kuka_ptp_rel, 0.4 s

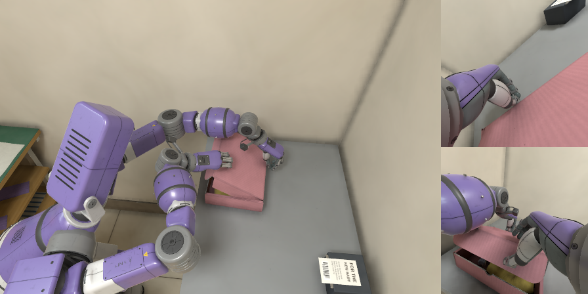R joints 141 -6 -89 99 40 -83 122, 511 249 156, 33 47 -82, 94 -8 33, 56, tips 16 10 125, 21 81 125, 4 82 125, -12 82 122. L joints 127 45 -80 60 87 -57 -4, 730 294 56, 5 -2 -100, -95 31 -5, 0, tips 15 -42 124, 22 -52 125, 4 -50 125, -13 -51 121. Torso joints 240. Base. Camera 480 -444 1002, 4 67 -74, 100 -5 1

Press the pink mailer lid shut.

R: PTP_REL {A1 -0.89, A2 0.06, A3 -0.81, A4 -0.50, A5 -1.47, A6 0.39, A7 0.18}
R: GRIP(53.0)
R: SET_thumb({thumb_x -1.1, thumb_y 1.9, thumb_z -1.0})
